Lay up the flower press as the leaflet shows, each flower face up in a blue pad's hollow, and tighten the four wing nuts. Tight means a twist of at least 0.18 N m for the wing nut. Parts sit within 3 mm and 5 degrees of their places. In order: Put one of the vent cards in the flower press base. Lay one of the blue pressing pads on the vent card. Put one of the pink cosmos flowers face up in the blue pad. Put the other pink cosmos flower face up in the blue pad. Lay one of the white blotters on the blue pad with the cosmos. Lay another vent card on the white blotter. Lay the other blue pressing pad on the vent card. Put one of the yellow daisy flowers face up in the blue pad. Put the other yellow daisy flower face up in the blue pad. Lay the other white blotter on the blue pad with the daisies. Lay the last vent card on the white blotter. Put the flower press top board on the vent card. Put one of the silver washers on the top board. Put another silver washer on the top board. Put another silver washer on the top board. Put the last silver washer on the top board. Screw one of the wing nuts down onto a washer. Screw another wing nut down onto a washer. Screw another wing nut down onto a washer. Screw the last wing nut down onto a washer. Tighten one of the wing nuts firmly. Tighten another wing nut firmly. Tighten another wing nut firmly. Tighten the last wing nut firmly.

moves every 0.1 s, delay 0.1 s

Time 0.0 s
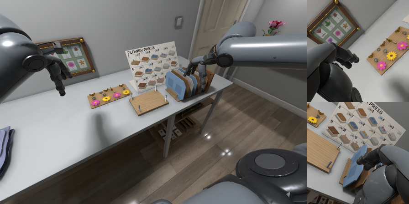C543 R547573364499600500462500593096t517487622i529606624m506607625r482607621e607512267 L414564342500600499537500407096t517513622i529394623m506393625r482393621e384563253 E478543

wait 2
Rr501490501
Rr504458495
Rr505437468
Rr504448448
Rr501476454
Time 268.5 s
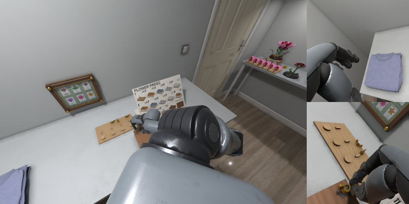C544 R471671359491600502415492551000t516539623i524554626m506545563r486543556e569601300 L381549229500600499594499465096t517513622i529394623m506393625r482393621e412544141 E430545

R509498493499500497500t500496500i500500499
R509498494t500496500i500498499
R507498496500500498500t500494500i500500498m500500502r500499502
R506499500499500497500t500490500i500504497m500499505r500499505
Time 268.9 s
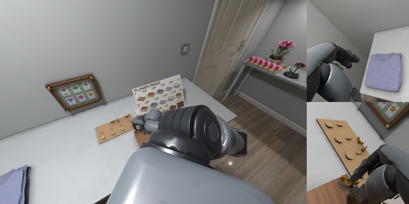C544 R474670357494600501414495552002t516535623i525562627m506545563r486543556e571600299 L381549229500600499594499465096t517513622i529394623m506393625r482393621e412544140 E430545

R507499503499500497500t501486500i501510496m500500506r500499505
R510498504500500498500t501486500i501512496m500500506r500499505
R514499501500500498500i501511498m500500506r500499505
R517500496500500498500t500496500i501508499m500499505r500499504
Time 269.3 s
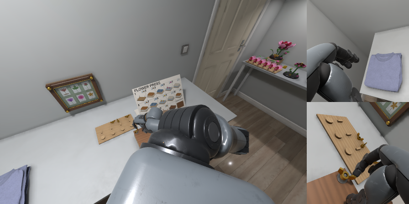C544 R478670358498600501414498552022t517521623i526575623m506545570r487541563e572598300 L381549229500600499594499465096t517513622i529394623m506393625r482393621e412544141 E430545

R515500489i500503500r500499503
R510500482i500498501m500500502
R499500479i500496501m500500501
R489500481i499494501
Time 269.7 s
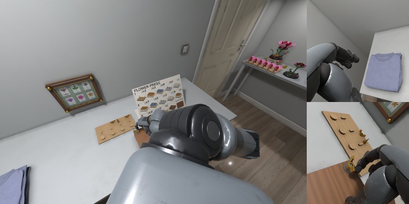C544 R483670353500600501414499552028t517519623i527582623m506544575r487540566e576595296 L381549229500600499594499465096t517513622i529394623m506393625r482393621e412544140 E430545

R482500488i499493501
R478501496i499494501
R479501508499499500500i500497501
R484501516i500501502
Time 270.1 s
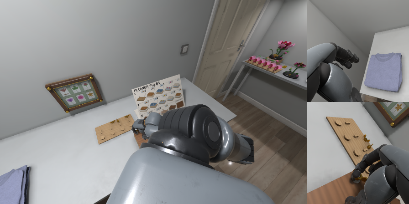C544 R476670350500600500414499552022t517519623i526570624m506544575r487540566e572599294 L381549229500600499594500465096t517513622i529394623m506393625r482393621e412544141 E430545

R493501519i500504502 L499500501
R501500518i500506501
R507499514i500505500 L501500501
R508500508i500504500
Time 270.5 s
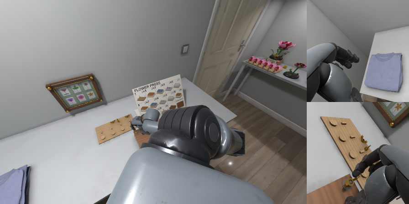C544 R474670356500600500414500551023t517519623i526574625m506544575r487540566e570600300 L381549229500600499594499465096t517513622i529394623m506393625r482393621e412544140 E430545

R505500503
hold
Ri500498500
Ri500497499
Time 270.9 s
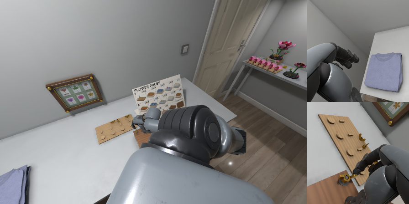C544 R476670358500600500414500551025t517519623i526578626m506544575r487540566e571599301 L381549229500600499594500465096t517513622i529394623m506393625r482393621e412544141 E430545

Ri500496499
hold
Ri500496500
hold
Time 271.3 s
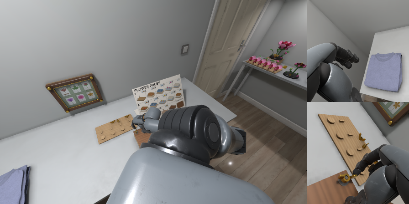C544 R476670358500600500414500551025t517519623i526576625m506544575r487540566e571599301 L381549229500600499594499465096t517513622i529394623m506393625r482393621e412544141 E430545

Ri500496500
Ri500496499
Ri500496499
Ri500496499
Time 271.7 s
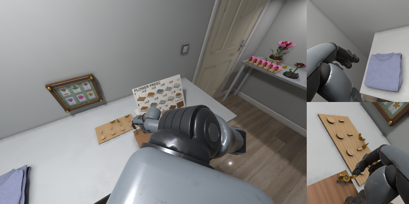C544 R476670358500600500414500551024t517519623i526575625m506544575r487540566e571599301 L381549229500600499594499465096t517513622i529394623m506393625r482393621e412544141 E430545

R504500500
R509500500
R515499497
R519499493
